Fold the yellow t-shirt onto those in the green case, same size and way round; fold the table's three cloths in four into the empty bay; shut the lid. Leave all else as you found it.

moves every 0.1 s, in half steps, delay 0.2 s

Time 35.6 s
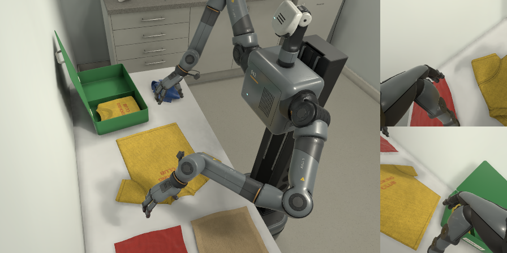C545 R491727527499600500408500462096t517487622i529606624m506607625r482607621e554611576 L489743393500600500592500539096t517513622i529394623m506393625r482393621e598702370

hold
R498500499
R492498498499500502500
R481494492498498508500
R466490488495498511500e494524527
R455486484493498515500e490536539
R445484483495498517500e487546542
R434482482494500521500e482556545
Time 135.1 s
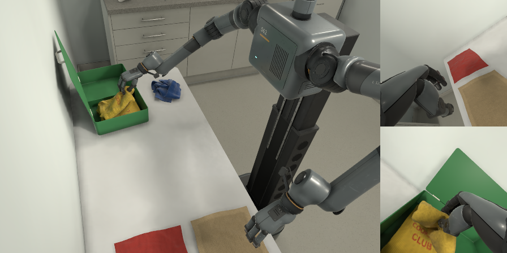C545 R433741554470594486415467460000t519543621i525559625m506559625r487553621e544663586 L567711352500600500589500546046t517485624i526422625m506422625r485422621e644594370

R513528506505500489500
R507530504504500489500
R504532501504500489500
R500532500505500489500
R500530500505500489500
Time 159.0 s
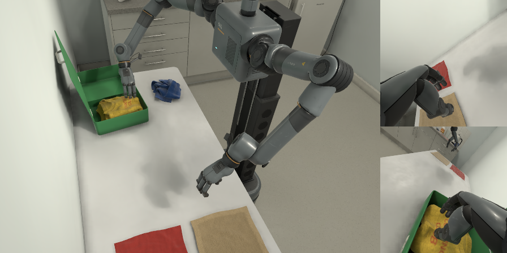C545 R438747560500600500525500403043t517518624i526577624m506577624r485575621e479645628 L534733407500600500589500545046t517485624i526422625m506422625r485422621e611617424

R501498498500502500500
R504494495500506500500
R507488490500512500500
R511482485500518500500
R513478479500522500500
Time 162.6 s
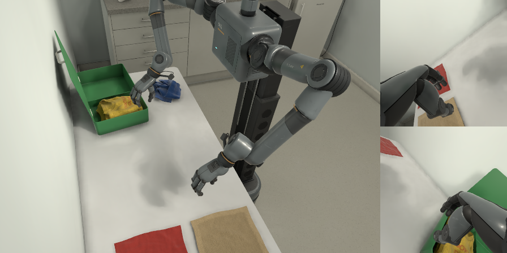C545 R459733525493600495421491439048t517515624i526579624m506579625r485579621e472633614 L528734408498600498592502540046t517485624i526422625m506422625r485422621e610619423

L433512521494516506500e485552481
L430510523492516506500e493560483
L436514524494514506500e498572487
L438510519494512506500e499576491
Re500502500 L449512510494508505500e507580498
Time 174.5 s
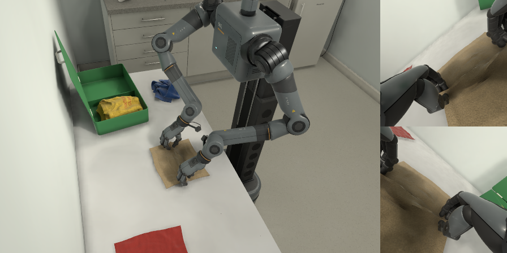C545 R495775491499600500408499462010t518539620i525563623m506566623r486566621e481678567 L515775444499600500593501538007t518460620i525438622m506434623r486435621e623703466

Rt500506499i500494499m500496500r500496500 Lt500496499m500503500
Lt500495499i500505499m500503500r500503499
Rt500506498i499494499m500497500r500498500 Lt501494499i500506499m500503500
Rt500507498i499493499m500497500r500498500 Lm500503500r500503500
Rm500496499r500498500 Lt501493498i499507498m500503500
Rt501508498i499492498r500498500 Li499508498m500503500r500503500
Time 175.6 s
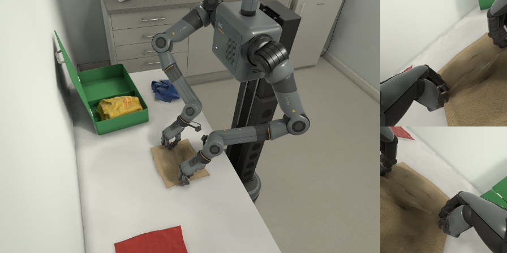C545 R495775491499600500408499462002t518541621i525560624m506559623r487557621e481678567 L515774444499600500593501538001t518459621i525441624m506441623r487444621e623703466

Lr500501500
Rt501509497 Lt501490496
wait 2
R499500502t501510496r500499500 L500498500
R499492502m500496499 L501490498
R498480501 L499480498
R494468500i499491497 L497470497m500503500
R494460500 L494464498
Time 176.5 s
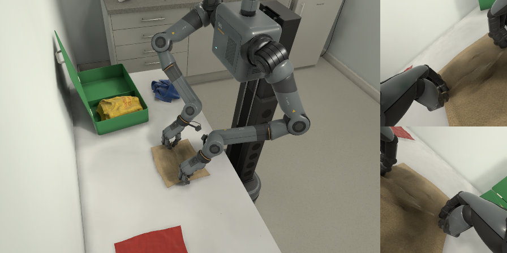C545 R495773491500600500408500462001t518542621i525560624m506558624r487555621e480678567 L515773444499600500592500538001t518459621i525441624m506442623r487445621e624703466

R492458498499500502500e484474504 L492460498m500503499
R489456496499500504500e485472500 L489456496497500503500i499510497r500501500
R487456494498500506500e487474502 L487456494496500505500
R485456493498500508500e489478503 L485456493498500506500
R481456492498500508500e489478503 L481456492498500508500t501489496m500503499
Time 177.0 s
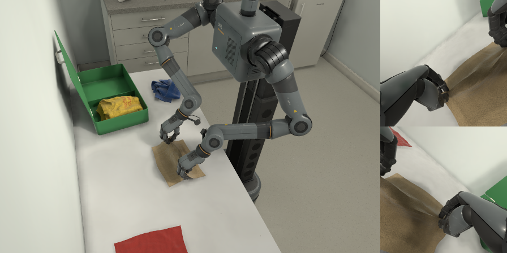C545 R493763490498600499408498462000t518542621i525560624m506558624r487555621e477672568 L513763443498600499592502538000t518459621i525442624m506443623r487446621e624701463

R480460492498500506500e489476503 L480458492498500508500
R480462492496500505500 L480462492498500506500
R478466491496500507500 L478466491496500507500r500501500
R476470490498500508500 L474468490496500507500i499510496
R474474490497500510500 L472472489497500510500
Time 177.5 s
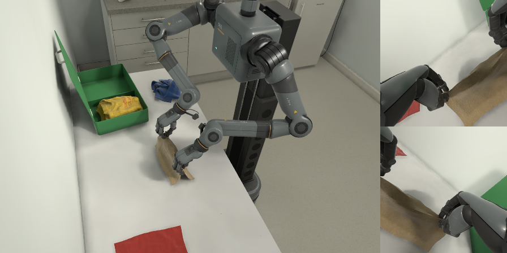C545 R488752488492600496408491462000t518542621i525560624m506558624r487555621e474666569 L508752441492600497592509538000t518459621i525442624m506443624r487446621e624701461

R470476489497500510500 L471476487497500510500
R464478487495500511500e495480496 L467478486495500511500
R463480484495500511500e495480494 L465480485495500511500
R467484486497500510500 L467484486497500510500
R470488489498500508500 L469488486498500508500
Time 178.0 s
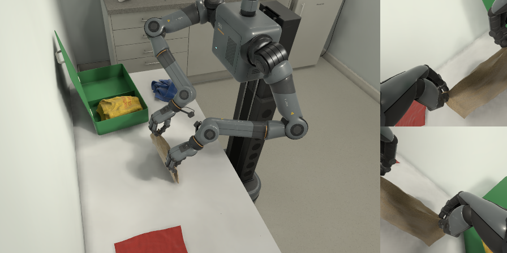C545 R479745484483598493409482462000t518542621i525560624m506558624r487555621e472662569 L499745438483598493591518537000t518458621i525442624m506443624r487447621e619703459

R476492490498500506500 L476492490496500505500
R481494492499500504500 L483496493497500503500
L490496497
L498498499
R500500500
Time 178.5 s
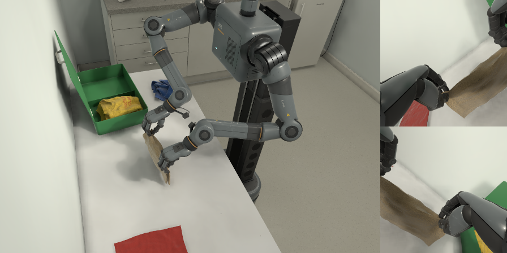C545 R472742481478597491410476463000t518542621i525560624m506558624r487555621e472660569 L492742435478597491590524537000t518458621i525441624m506443624r487447621e614705458

hold
L500500500
hold
hold
hold
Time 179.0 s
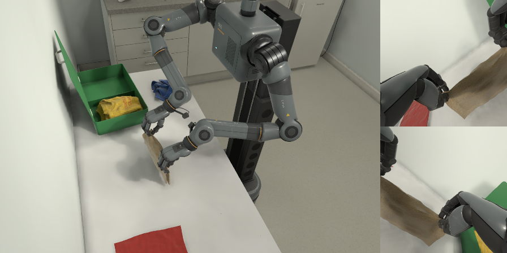C545 R472742481478597491410476463000t518542621i525560624m506558624r487555621e472660569 L492742435478597491590524537000t518458621i525441624m506443624r487447621e614705458

hold
hold
hold
hold
hold
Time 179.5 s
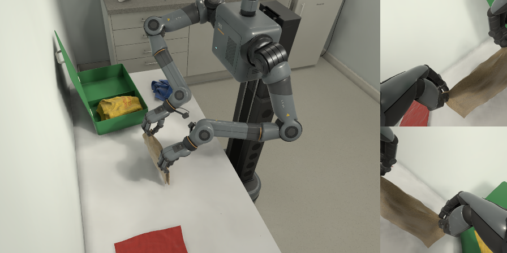C545 R472742481478597491410476463000t518542621i525560624m506558624r487555621e472660569 L492742435478597491590524537000t518458621i525441624m506443624r487447621e614705458

hold
hold
hold
hold
hold
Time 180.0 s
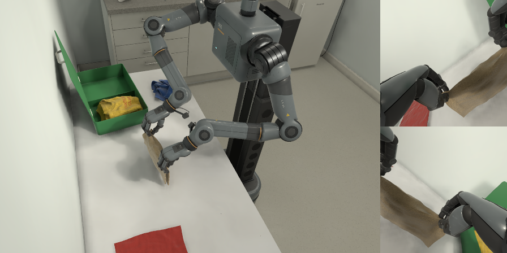C545 R472742481478597491410476463000t518542621i525560624m506558624r487555621e472660569 L492742435478597491590524537000t518458621i525441624m506443624r487447621e614705458

hold
hold
hold
hold
hold
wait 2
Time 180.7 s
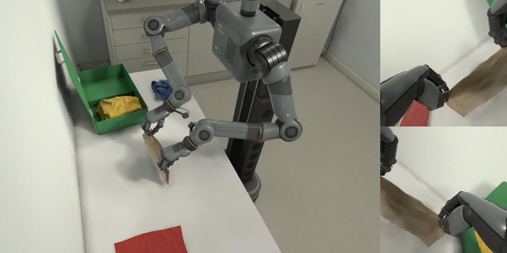C545 R472742481478597491410476463000t518542621i525560624m506558624r487555621e472660569 L492742435478597491590524537000t518458621i525441624m506443624r487447621e614705458

hold
R503504503498500501500 L506504502499500502500
R509510505 L510510503
R517516507499500504500 L517516507499500504500
R522520509498500506500 L522520509498500506500
R529522513498500506500 L529522513498500506500
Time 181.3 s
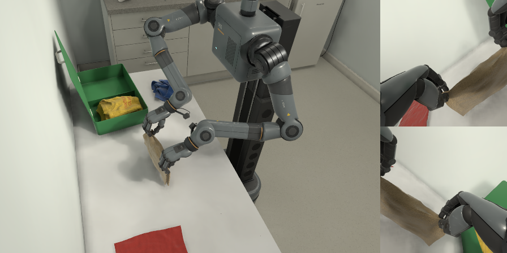C545 R474743482477597490410475463000t518542621i525560624m506558624r487555621e472661569 L493744435477597490590525537000t518458621i525441624m506443624r487447621e615705460

R535522515499500504500e509518492 L533522514498500506500
R537520516499500504500e509516490 L535520515496500505500
R539518516498500506500e511520491 L539518516496500505500
R539518516498500506500e512524493 L539516516499500504500
R539516516498500506500e512524493 L539516516499500504500
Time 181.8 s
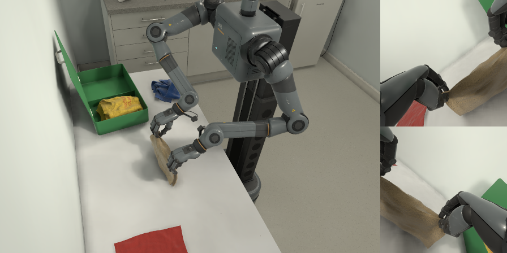C545 R482749485473596489412471463000t518542621i525560624m506558624r487555621e474666567 L502749439472595488588530536000t518458621i525441624m506442624r487447621e623704469

R539518516498500506500e512524493 L539518516498500506500
R536520517e515524492 L537520516498500506500
R535522515497500503500e515524492 L535522515499500504500
R533524514496500505500 L535524515499500504500
R533526514 L535526515499500504500
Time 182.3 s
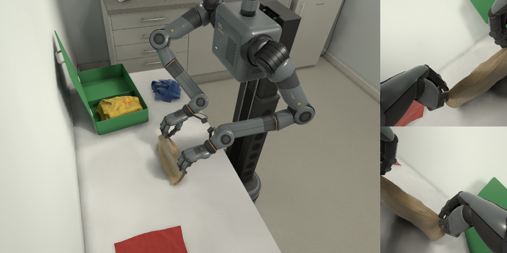C545 R492754490468594487413466464000t518542621i525560624m506558624r487555621e478673565 L512754443468594487587535536000t518458621i525441624m506442624r487447621e632701480

R533526514499500504500 L533526514498500506500
R533528514499500504500e525538501 L534528512498500506500
R531528514499500504500e528546513 L532530512499500504500
R533528514499500504500e532550518 L531528514499500504500
R533528514498500506500e533550521 L531528514497500503500
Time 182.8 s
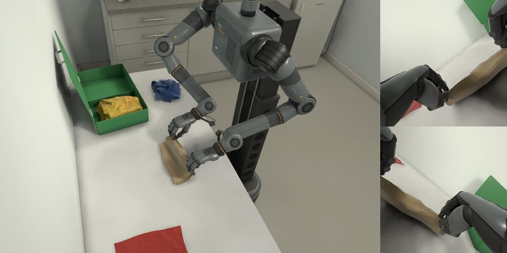C545 R501761493465592485415462465000t518542621i525560624m506558624r487555621e483681564 L521761446464592485585539535000t518458621i525441625m506442624r487447621e636698493

R531528514e535548521 L533528514497500503500
R531528514499500504500e535546523 L531528514499500504500
R528524511497500503500e535540523 L530526511499500504500
R524522510e533536523 L524522510
R519516508499500502500e526526518 L519516508499500502500
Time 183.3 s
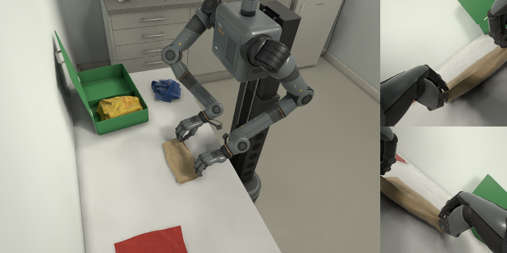C545 R509769497461591484416458465000t518542621i525560624m506558624r487555621e492694569 L529769450461591484584542534000t518458621i525441625m506442624r487447621e636696504

R513512506e519520512 L513512506
R508506502 L506506502
hold
hold
L500500500
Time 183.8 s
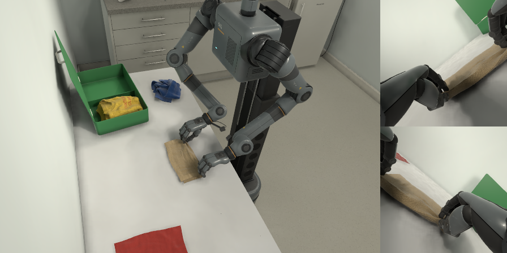C545 R513772498460590484417456465000t518542621i525560624m506558624r487555621e498700574 L533772451460590483583544534000t518458621i525441625m506442624r487447621e635695508

Re505506512 Lt501490497
R502500501501500498500 L502500501501500498500t501491497i499510497
R503500503501500496500t501509497e507510517 L504498501t501492497m500503499
R504498501501500496500t501505498i499493498m500499499r500501500e507510519 L504498501501500496500t500496499i499507498m500501499r500498500
R503498503501500496500t500495501i500499500m500502500r500505500e507508517 L504498501502500494500t500504501i500501499m500499500r499494500
R504498501501500496500t499488503i500504501m500506501r499508500e503504511 L504498501t499511502i500496500m500494501r499490500
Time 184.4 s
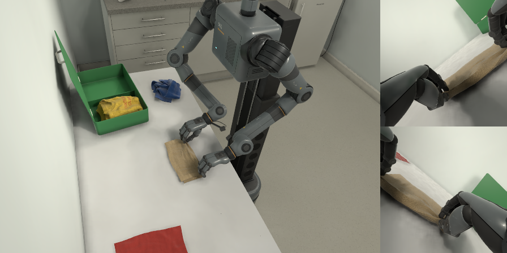C545 R513772498461591484416458465000t518542621i525560624m506558624r487555621e499701576 L533772452461590484584543534000t518458621i525441625m506442624r487447621e636694507

R504498501501500496500i500504501m500505501 L506498502501500496500t499509502i500497500m500497501r499494500
R504496501501500496500t499489502i501507501m500506501r499507500 L505496504503500497500t499511501i501493500m500494500r499493500
R504494501501500496500t500496500i500502500m500502500r500502500 L503494503503500497500t500504501i500498500m500498500r500498500
R504496501501500496500t500495500i500504500m500504500r500505500 L504496501501500496500t500506500i501494500m500494500r499494500
R503496503501500496500t500499500i500501500m500501500r500501500 L504496501502500494500t500502500i500498500m500498500r500498500
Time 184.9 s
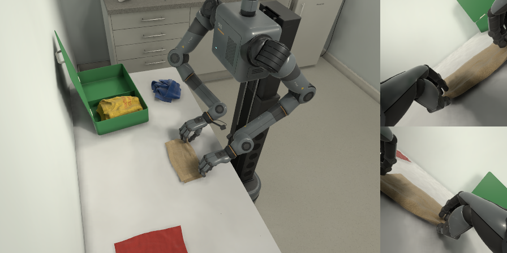C545 R515771499464592485415461465017t517530624i525564625m506564625r486564621e500703579 L535771452464592485585539535015t516469623i525437625m506437625r486437621e638693506

R503494503501500496500t500495500i500505500m500505500r500505500 L503494503t500505500i500495500m500495500r500494500
R504492501504500495500t500498500i500502500m500502500r500502500 L504492501501500496500t500502500i500498500m500498500r500498500
R504488501505498491500t500495500i500505500m500505500r500505500 L502488499503500490500t500505500i500495500m500495500r500495500
R502480501506496487500t500498500i500502500m500502500r500501500 L502480499507500485500t500502500i500498500m500498500r500499500
R500472500507494485500t500496500i500504500m500504500r500503500 L502472499507500485500t500504500i500496500m500496500r500496500
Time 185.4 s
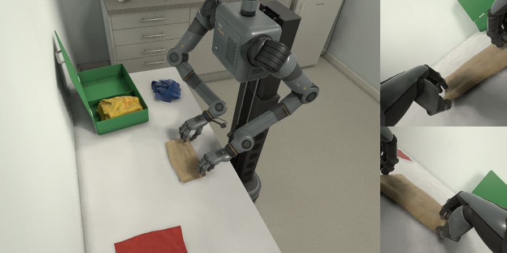C545 R516770499468594487413465464028t516525624i526569625m506569625r485569621e499702580 L536770453468594487587535536027t516475624i525431625m506431625r485431621e640692503

R502468501506494487500t500498500i500501500m500501500r500501500 L502470499506500487500t500502500i500499500m500499500r500498500
R502472501503496490500t500497500i500502500m500502500r500503500e481484507 L502474501505500489500t500503500i500498500m500498500r500497500
R502480501502496492500 L502480501502500492500r500499500e511486464
L500490500501500496500
R500498500
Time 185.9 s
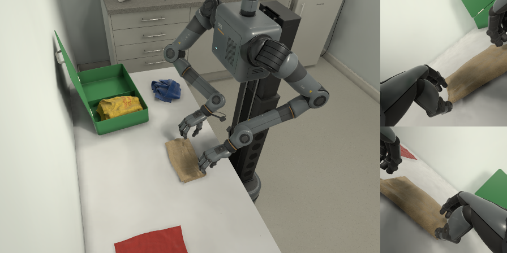C545 R517763500479597490412477459035t516521624i526573625m506573625r485573621e494699583 L537763453479597492590522537035t516479624i526427625m506427625r485427621e646687491

L500500500
hold
L501498498
R496496499501496498500 L499496489
R492492498502490499500i500501500m500501500 L494490479501500498500i500499500m500499500r500499500
R489488495503482497500 L490484465501500496500
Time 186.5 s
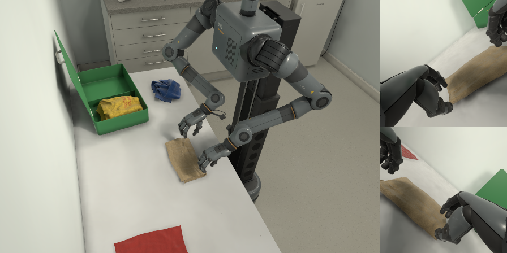C545 R517762500481598491412479458038t516520624i526573625m506573625r485574621e493698583 L537762452481598492590521537037t516480624i526427625m506426625r485426621e647686488

R486486491503476497500r500501500 L487478452502500494500t500502500i500498500m500498500r500498500
R485484489504472495500 L484476443502500494500i500499500m500499500r500499500
R483482487506468495500t501499500i500501500m500501500e458454506 L480474435502500494500i500499500m500499500r500499500
R483482487506466495500e459450504 L477474432502500492500
R486484485504466495500t500499500e463450505 L474476434502500492500t501501500i500499500m500499500r500499500
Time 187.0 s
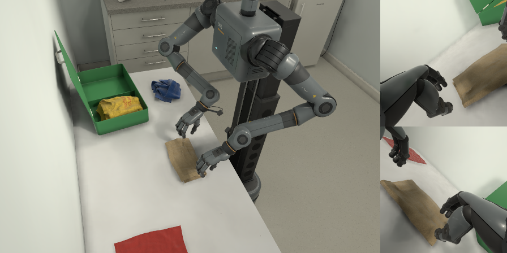C545 R514759498486599491420483443039t516519624i526574625m506574625r485575621e487691585 L534758442484599493591517538040t516482624i526425625m506425625r485425621e646685473

R486488485504466493500 L472480435504500493500
R488488484506466494500t500499500m500501500r500501500 L472484435502500492500t500501500i500499500m500499500r500499500
R490492484506468495500 L469488436502500494500t500501500
R492494485504468495500t500499500i500501500r500501500 L467492438502500494500i500499500r500499500
R494498486503466497500e481460494 L464496439502500494500
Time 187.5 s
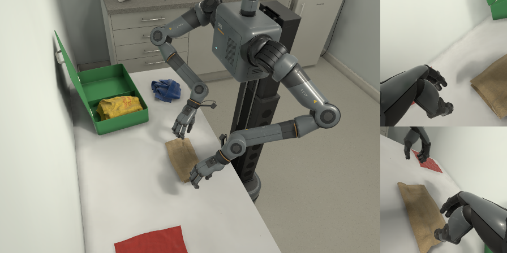C545 R510755494493599493441490420041t517518624i526575625m506575625r485575621e477679586 L527752425491600496592510538042t517483624i526424625m506424625r485424621e639679450

R495500484502466499500t500499500r500501500e483462487 L462498440t500501500m500499500r500499500
R497502482502468499500e486468483 L462500440501502498500
R498502480502468499500t500499500i500501500m500501500 L460502440501502498500i500499500
R499502477502468499500 L456500438501502498500
R501502477502468499500t500499500r500501500 L455500442501502498500t500501500
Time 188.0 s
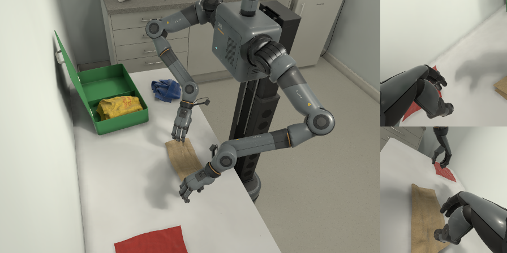C545 R509755490497600495468494405042t517517624i526576625m506576625r485577621e473669584 L518751408495600498593506537044t517484624i526423625m506423625r485422621e626675435

R501504475502466499500 L453502442501502498500
R501506475502466501500t500499500i500501500m500501500 L451504441501502498500
R504508474502468501500 L447504440499502498500
R504510472502468499500t500499500r500501500 L445506441499502498500m500499500r500499500
R507512471502468499500 L444510443501502498500
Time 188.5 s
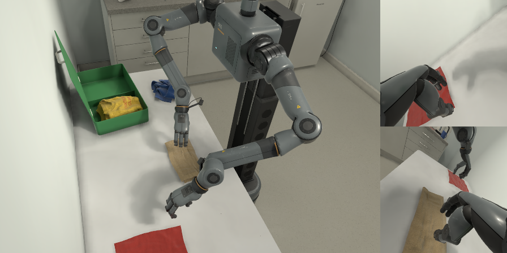C545 R509756483499600497499497400044t517516624i526577625m506577625r485577621e471662576 L505752392497600499593503535045t517484624i526422625m506422625r485422621e611674425

R507512471502468501500 L442512443501502498500
R508512473502470501500 L446510450
R508512475502474499500 L452508458499500498500
R507510483502482499500 L464508468
R505506489500488500500 L475506478
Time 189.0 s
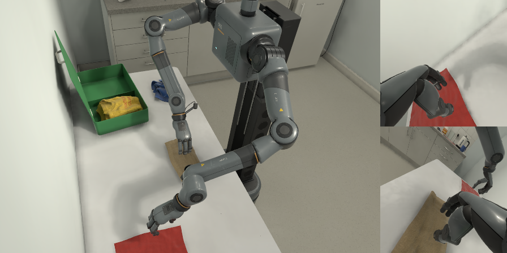C545 R511759476500600499528499404046t517516624i526578625m506578625r485578621e473656563 L490754377499600500594501534046t517484624i526422625m506422625r485422621e590677421

R502502494 L488504490500502500500
R501500498500498500500
hold
L500500500
hold
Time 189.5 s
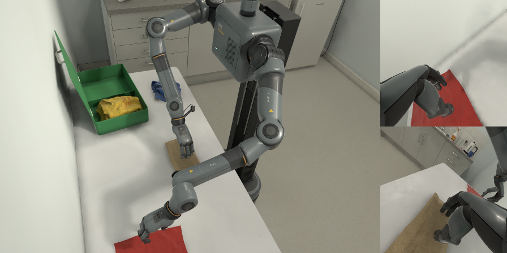C545 R512761473500600500538500408046t517516624i526578625m506578625r485578621e475655557 L485756372500600500594500533046t517484624i526422625m506422625r485422621e581678422

R500502500t500498500i500502500m500502500r500502500
R500516500t500497500i500503500
R499532502t500498500i500502500m500502500
R499536502500502500500t500497500i500503500m500503500r500503500
R500534500
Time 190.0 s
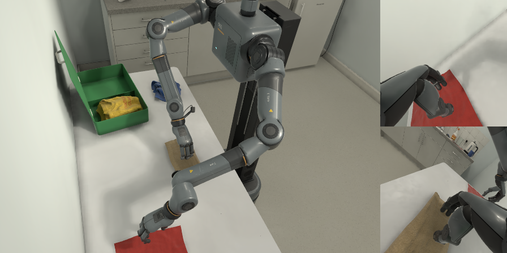C545 R512763473500600500538500408050t517514624i527580625m506580625r484580621e475656557 L485756372500600500594500533046t517484624i526422625m506422625r485422621e581678422

R500530500t500497500i500503500m500503500r500503500
R500526500
R499522502
R499518502500502500500
R500514500
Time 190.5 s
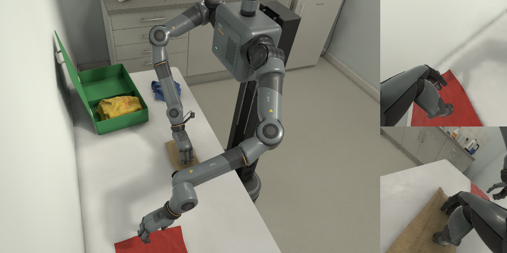C545 R512771473500600500537500407056t516511624i527583625m506583625r484583621e477664557 L485756372500600500594500533046t517484624i526422625m506422625r485422621e581678422

R500510500
R500508500
R500508500
hold
Rm500501500
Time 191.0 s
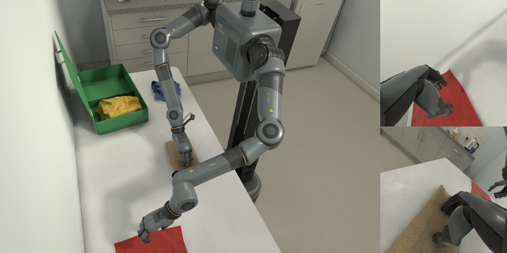C545 R512774473500600500536500407057t516510624i527583625m506583624r484583621e479668558 L485756372500600500594500533046t517484624i526422625m506422625r485422621e581678422

Rt501504500i500499500m500499500r500495500
Rt501511500i500495500m500497500r501494500
Rt501518498i499491499m500495500
Rt501519497i499489499m500494499r500497500
Rt501516497i499489499m500493499r500495500
Rt501508499m500494500r501493500
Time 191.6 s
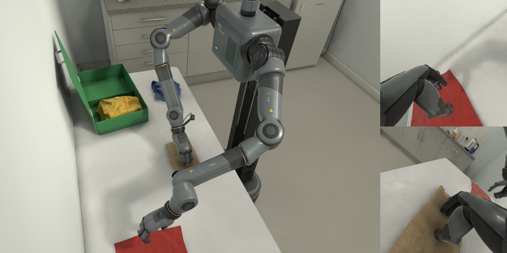C545 R512774473500600500537500407040t517522623i526577624m506580624r485578621e479668558 L485756372500600500594500533046t517484624i526422625m506422625r485422621e581678422

Rt500505499i500494499m500494500r501493500
Rt500500501r501494500
Rt500501501i500497500m500496501r500495500
Rt500499501
Rt500505499i500495500m500496500r500497500
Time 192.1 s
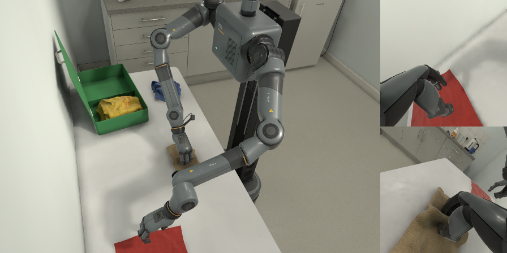C545 R512774473501600500537499407022t518532621i525568623m506571623r485569621e479668558 L485756372500600500594500533046t517484624i526422625m506422625r485422621e581678422

Rt500508498i499493499m500495499r500497500
Rt501511497i499492498m500495499r500497500
Rt501510497i499493498m500495499r500497500
Rt501509497r500497500
Rt500509498i500494499m500496500
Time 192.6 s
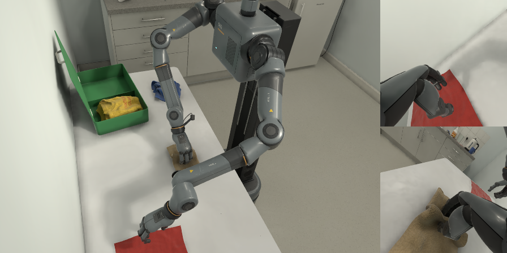C545 R512774473500600500537500407012t518536621i525563623m506566623r486564621e479668558 L485756372500600500594500533046t517484624i526422625m506422625r485422621e581678422

Rr500498500
Rt501509497i499493498m500496499r500498500
Rt501510497i499492498m500495499r500497500
hold
Rm500495499
Rt501511496m500495499r500498499
Ri499492498m500495499
hold
hold
Rr500498500
Rt501512496i499491497
Rm500495498
hold
Rm500495499
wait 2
R499498504
R499488504
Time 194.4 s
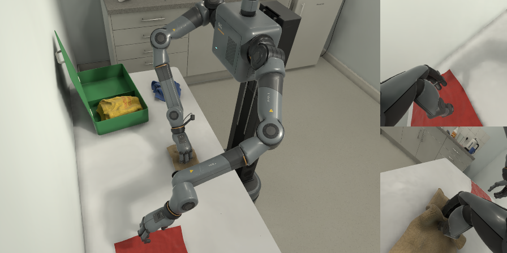C545 R512774473501600500537499407009t518537622i525562624m506563624r486559621e479668558 L485756372500600500594500533046t517484624i526422625m506422625r485422621e581678422

R499476502
R500464500m500495498
R500454500r500499500
R499448502t501512496
R499444502498502499500
